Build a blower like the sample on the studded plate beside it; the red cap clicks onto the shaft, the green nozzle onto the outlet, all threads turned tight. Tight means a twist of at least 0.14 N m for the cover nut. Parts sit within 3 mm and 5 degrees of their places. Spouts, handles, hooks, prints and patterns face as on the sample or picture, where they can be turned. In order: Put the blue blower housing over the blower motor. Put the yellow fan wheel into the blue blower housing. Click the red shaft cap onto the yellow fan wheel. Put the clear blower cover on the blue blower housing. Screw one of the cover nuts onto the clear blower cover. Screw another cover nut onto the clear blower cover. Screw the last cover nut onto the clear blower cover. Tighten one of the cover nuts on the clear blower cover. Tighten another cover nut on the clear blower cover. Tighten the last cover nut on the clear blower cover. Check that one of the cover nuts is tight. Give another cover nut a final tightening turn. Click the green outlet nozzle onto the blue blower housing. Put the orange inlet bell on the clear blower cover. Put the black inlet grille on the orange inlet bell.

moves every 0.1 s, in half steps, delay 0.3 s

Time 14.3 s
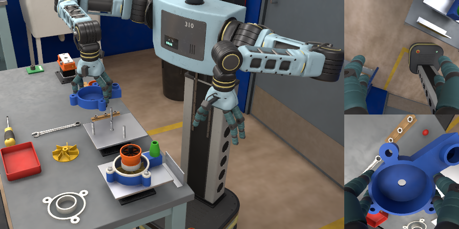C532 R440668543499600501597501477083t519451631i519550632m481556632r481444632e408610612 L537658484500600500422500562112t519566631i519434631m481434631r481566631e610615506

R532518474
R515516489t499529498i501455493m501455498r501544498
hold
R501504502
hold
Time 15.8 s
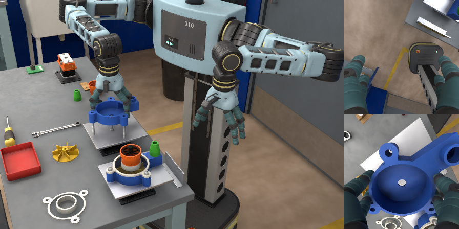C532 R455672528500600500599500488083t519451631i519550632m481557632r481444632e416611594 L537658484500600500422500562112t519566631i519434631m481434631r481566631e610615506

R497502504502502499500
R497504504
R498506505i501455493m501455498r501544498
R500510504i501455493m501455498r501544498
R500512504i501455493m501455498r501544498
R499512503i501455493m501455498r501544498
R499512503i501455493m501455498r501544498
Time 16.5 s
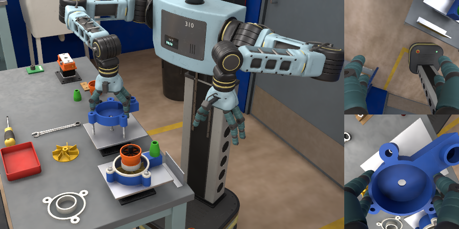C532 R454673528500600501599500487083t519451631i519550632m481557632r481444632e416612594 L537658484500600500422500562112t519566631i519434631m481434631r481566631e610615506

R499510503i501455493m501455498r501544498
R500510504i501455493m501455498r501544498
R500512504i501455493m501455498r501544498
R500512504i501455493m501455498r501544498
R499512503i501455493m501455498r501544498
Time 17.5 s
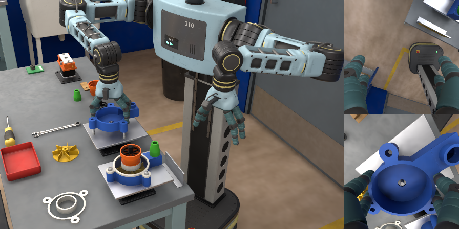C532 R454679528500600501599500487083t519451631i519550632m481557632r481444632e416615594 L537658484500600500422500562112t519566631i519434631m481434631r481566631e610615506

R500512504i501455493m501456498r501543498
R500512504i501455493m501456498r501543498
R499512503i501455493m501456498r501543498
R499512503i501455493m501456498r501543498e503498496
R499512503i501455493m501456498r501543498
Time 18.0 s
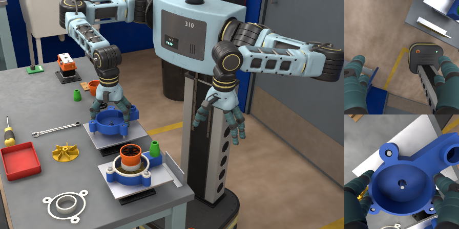C532 R454682528500600501599500487083t519451631i519550632m481557632r481445632e416616594 L537658484500600500422500562112t519566631i519434631m481434631r481566631e610615506

R501512502i501455493m501456498r501543498
R500512504i501455493m501456498r502543498
R500512504i501455493m502456498r502543498
R500508504i501455493m502456498r502543498
Ri501455493m502456498r502543498
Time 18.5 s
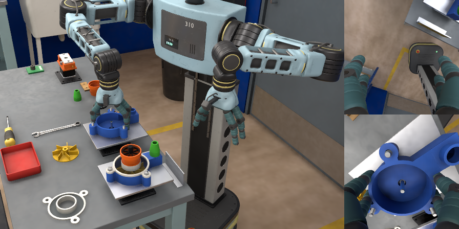C532 R454685528500600501599500487083t519451631i519550632m481557632r481445632e416616593 L537658484500600500422500562112t519566631i519434631m481434631r481566631e610615506

Rt499530498i501455493m502456498r502543498
Ri501455493m502456498r502543498
Ri501455493m502456498r502543498
Ri501455493m502456498r502543498
R499502503t500522500i501465497m501466501r501533501
R499500503t500508501i500488501m500489502r500511502
Rt500499500i500501500m500501500r500499500
Rt500497500i500503500m500503500r500497500
Rt500495500i500504500m500504500r500496500
Rt500483499i500514500m500506500r500493500
R501498502t500486500m500506500r500493500
Ri500508499m500503499
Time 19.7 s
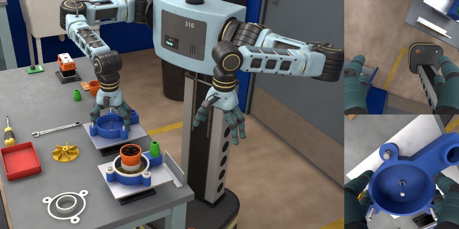C532 R454686529500600501599500487088t519449631i519553632m481560631r481442632e416617593 L537658484500600500422500562112t519566631i519434631m481434631r481566631e610615506

Rt500499500m500501500r500498499
hold
hold
R499486503t500512500i500489500m500488500r500512500
R499468503i500488500
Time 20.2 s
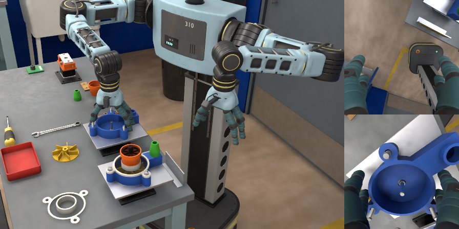C532 R454686528500600501599500487112t519434631i519566631m481566631r481434631e416617593 L537658484500600500422500562112t519566631i519434631m481434631r481566631e610615506

R499444503500496500500t500511500i500489500m500490500r500511500
R491428500500490500500t500510499i500490499m500503499r500503499
R457428483500480500500t500511500i500489500m500504500r500497500
R417442464500470500500t500511500i500489500
R384464446499460498500t500512500i500488500e506492493
R367486437500456500500t500511500i500489500r500498500
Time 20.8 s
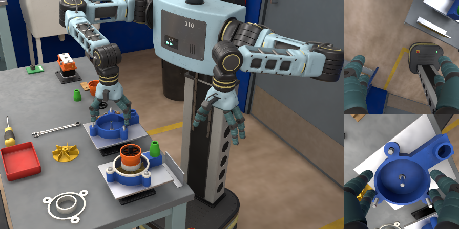C532 R454678528500600501599500489087t519449631i519552631m481557631r481446631e416614594 L537658484500600500422500562112t519566631i519434631m481434631r481566631e610615506

R361510435498462501500t500512500i500489500
R368536440498470501500t500512500i500488500
R395564454496482502500t500511500i500488500
R427586470t500506500i500493500
R460588486t500503500i500494500
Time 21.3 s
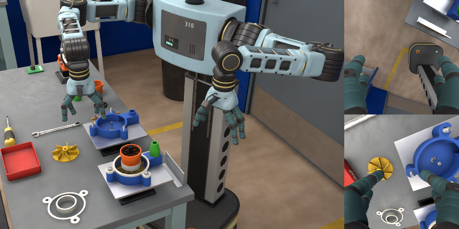C532 R432671517501600501599499515053t519467631i519536631m481561631r481440631e418613592 L537658484500600500422500562112t519566631i519434631m481434631r481566631e610615506

R482576495t500504499i500494498m500493501r500506501
R494554501499500503500t500512496i500482494m500478503r500521502
R499534503t499500500i500499500m500491500r500509500
Rt500496501m500492499r500508499
Rm500495498r500506499
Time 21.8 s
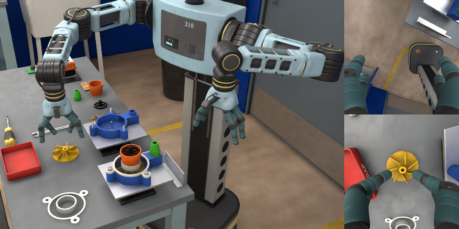C532 R417686510501600500597499523030t519478631i519524631m481560631r481441631e422623586 L537658484500600500422500562112t519566631i519434631m481434631r481566631e610615506

Rm500492499r500509499
R500500504m500490499r500510499
Rm500489499r500511499
Rm500488500r500512500
R499504503m500488500r500512500
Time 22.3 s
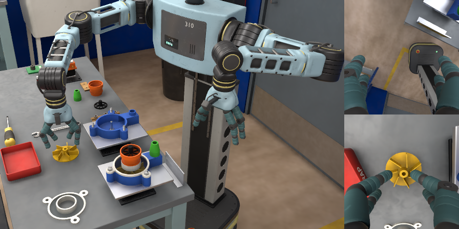C532 R417691510500600500597500523028t519478631i519522631m481544631r481458632e422625586 L537658484500600500422500562112t519566631i519434631m481434631r481566631e610615506

R498518505m500488500r500511500e504500498
R498532505t500509497i500486496m500488497r500512497e505508497
R498546505t500500501i500501500m500498500r500502500
R498550505t500498501i500503501m500499501r500501501
R500540504m500500501r500499501
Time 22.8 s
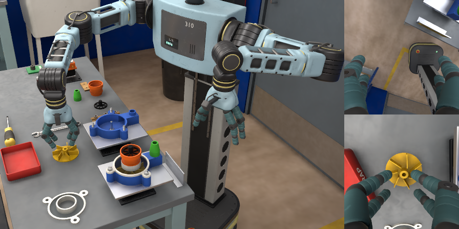C532 R417692510500600500597499523028t519478631i519522631m481527631r481474631e422625586 L537658484500600500422500562112t519566631i519434631m481434631r481566631e610615506

R500526504
R501512502i500501500
hold
hold
hold
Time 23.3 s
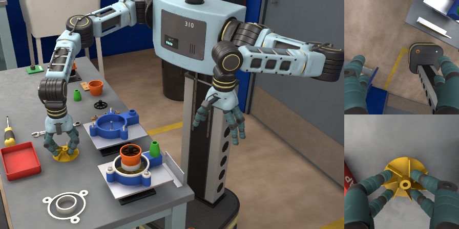C532 R416700510500600500597499523028t519478631i519522631m481523631r481478631e423629585 L537658484500600500422500562112t519566631i519434631m481434631r481566631e610615506

Rt500506500i500495500m500495500r500505500
hold
Rt500506500i500495500
Rt500500499i500500499m500495500r500499500
Ri500500499r500499500
Rt500503499i500496499m500499500r500502499
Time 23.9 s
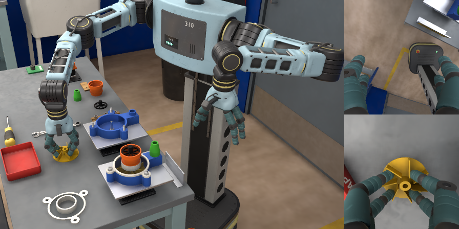C532 R416701510500600500597500523023t519481632i519520631m481519631r481481631e423629585 L537658484500600500422500562112t519566631i519434631m481434631r481566631e610615506

Rt500508498i500490497m500495498r500510497
Rt500510497i500486496m500491496r500515495
Rm500490496
Rt500507498i500486496r500512496
hold
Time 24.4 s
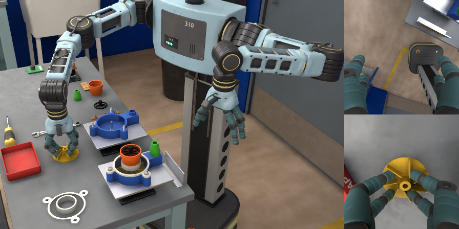C532 R416701510500600500597500523021t519483631i519520631m481517631r481481631e423629585 L537658484500600500422500562112t519566631i519434631m481434631r481566631e610615506

hold
R500488504
R500474504
R500452504
R499434503
R499412503
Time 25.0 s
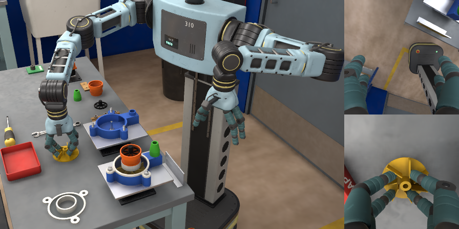C532 R416701510500600500597500523019t518485631i519520631m481516631r481482631e423629585 L537658484500600500422500562112t519566631i519434631m481434631r481566631e610615506

R499398503
R502396504i500485495m500489496r500513496e498448505
R502402504t501508497i500484494m500488495r500515495
R500418504t501509497i500482493m500486494r500516494
R499436503500500500500m500485494r500517494
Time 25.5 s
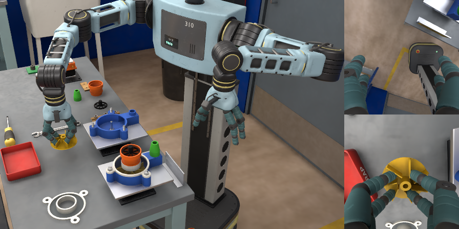C532 R416687510500600500597500523019t518485631i519520631m481516631r481482631e421623587 L537658484500600500422500562112t519566631i519434631m481434631r481566631e610615506

R499458503t500508497i500484494m500488495r500515494
R499476503t500506498i500487496m500491497r500512496
hold
R500494504t501506498
hold
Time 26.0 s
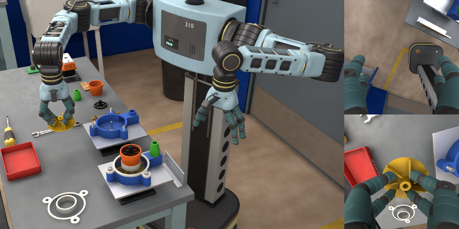C532 R416670510500600500597500523018t518485631i519519631m481516630r481482631e421615587 L537658484500600500422500562112t519566631i519434631m481434631r481566631e610615506

hold
hold
B499501500
B492505500
B480513501
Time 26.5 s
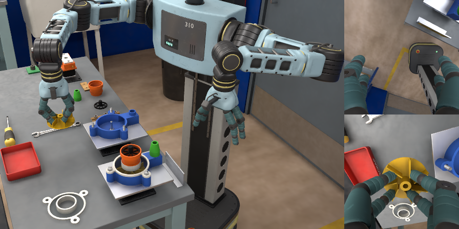C532 R416669510500600500597500523019t518485631i519520631m481516631r481482631e421614587 L537658484500600500422500562112t519566631i519434631m481434631r481566631e610615506

B467522501
B461526501
B462525501
B470520501
B483512500
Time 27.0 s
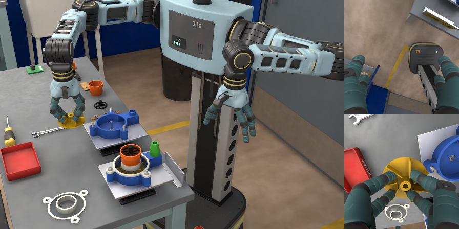C532 R427669514501600500597499523019t518485631i519520631m481516631r481482631e430614591 L548658488500600500422500562112t519566631i519434631m481434631r481566631e619615509

hold
hold
hold
hold
hold
